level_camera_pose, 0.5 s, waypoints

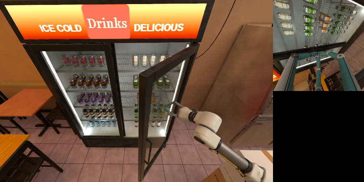R 197 536 525, -47 45 75, -26 75 -61, 12, tips 0 -11 200, 9 6 200, -13 8 201. Base. Head 0 36. Camera 986, 0 59 81, 100 1 0
R549634381453545575474575439012t500500500i500500500m500500500 B500500500 E500500

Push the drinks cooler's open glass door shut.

R529636405455534583481587455009m504497499 E499500
